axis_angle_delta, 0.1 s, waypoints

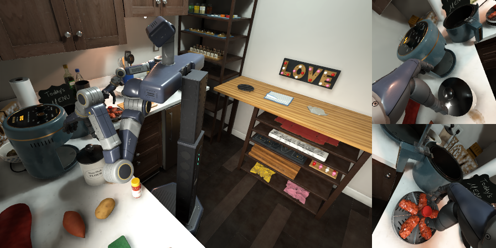R 554 -99 132, 0 0 -100, 58 81 0, 45, tips 15 17 125, 23 77 125, 6 76 125, -10 40 66, -22 39 60. L 270 372 282, 0 0 -100, -100 0 0, 96, tips 15 12 123, 21 -106 124, 4 -106 125, -13 -107 122, -28 -104 102. Base. Camera -386 853 818, 28 -78 -56, -93 -37 5

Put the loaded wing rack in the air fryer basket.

right position: 0.1 -0.1 -2.0; gripper: 4.4; thumb: 0.0 0.0 0.0; index: 0.1 -0.1 0.0; middle: 0.0 0.0 0.0; ring: 0.0 0.0 0.0; little: 0.0 0.0 0.0
left position: 0.0 0.0 0.0; rotation: 0.61 -0.79 -0.09 0.1
base: 0.0 0.0 0.0
